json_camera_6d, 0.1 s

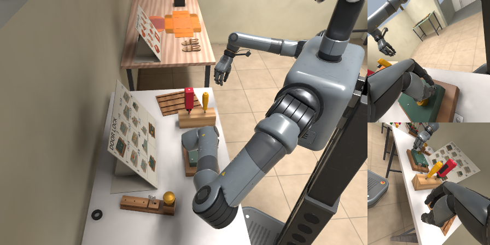R 214 -227 1493, -1 73 69, -68 50 -54, 24, tips 17 26 124, 25 67 125, 6 67 125, -13 40 67. L 117 140 1189, 5 68 73, -59 61 -53, 0, tips 17 -35 124, 24 -55 125, 6 -43 72, -13 -41 64. Base. Camera 1005, -1 -73 -69
{"right": {"position": [0.214, -0.227, 1.493], "rotation": [0.737, 0.466, -0.489, -0.676, 0.503, -0.539], "gripper": 0.024, "thumb": [0.017, 0.026, 0.124], "index": [0.025, 0.067, 0.125], "middle": [0.006, 0.067, 0.125], "ring": [-0.013, 0.040, 0.067]}, "left": {"position": [0.117, 0.140, 1.189], "rotation": [0.808, 0.401, -0.432, -0.587, 0.609, -0.533], "gripper": 0.000, "thumb": [0.017, -0.035, 0.124], "index": [0.024, -0.055, 0.125], "middle": [0.006, -0.043, 0.072], "ring": [-0.013, -0.041, 0.064]}, "base": [0.000, 0.000, 0.000]}

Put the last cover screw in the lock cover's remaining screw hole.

{"right": {"position": [0.214, -0.227, 1.493], "rotation": [0.737, 0.466, -0.489, -0.676, 0.503, -0.539], "gripper": 0.025, "thumb": [0.017, 0.026, 0.124], "index": [0.025, 0.067, 0.125], "middle": [0.006, 0.067, 0.125], "ring": [-0.013, 0.040, 0.067]}, "left": {"position": [0.118, 0.141, 1.189], "rotation": [0.808, 0.400, -0.432, -0.587, 0.610, -0.533], "gripper": 0.000, "thumb": [0.018, -0.037, 0.123], "index": [0.024, -0.052, 0.125], "middle": [0.006, -0.043, 0.073], "ring": [-0.013, -0.041, 0.064]}, "base": [0.000, 0.000, 0.000]}
